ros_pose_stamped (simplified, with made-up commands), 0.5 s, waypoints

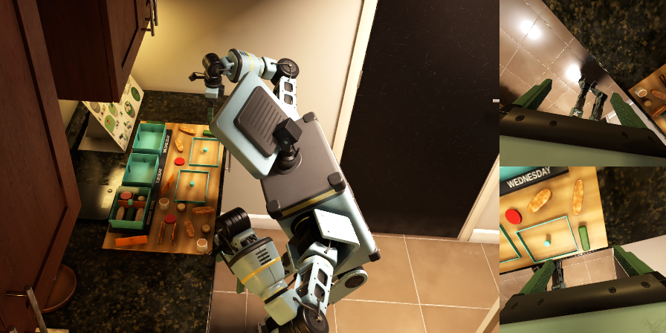R 285 -529 151, 0 0 -100, -25 -97 0, 110. L 343 318 208, 0 0 -100, 35 -94 0, 110. Base. Camera 518 1207 1446, -17 -72 -67, -98 18 6
right_pose: {position: {x: 0.2848, y: -0.5294, z: 0.1506}, orientation: {x: 0.992, y: -0.125, z: 0.002, w: 0.000}}
right_gripper: {position: 0.1100}
left_pose: {position: {x: 0.3428, y: 0.3179, z: 0.2079}, orientation: {x: 0.985, y: 0.175, z: 0.002, w: 0.001}}
left_gripper: {position: 0.1100}
base: {forward: 0.0000, left: 0.0000, turn_left: 0.000}

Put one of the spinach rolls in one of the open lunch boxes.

right_pose: {position: {x: 0.2849, y: -0.5295, z: 0.1367}, orientation: {x: 0.991, y: -0.130, z: 0.001, w: 0.001}}
right_gripper: {position: 0.0857}
left_pose: {position: {x: 0.3428, y: 0.3179, z: 0.2078}, orientation: {x: 0.985, y: 0.175, z: 0.002, w: 0.000}}
base: {forward: -0.0001, left: -0.0001, turn_left: 0.000}
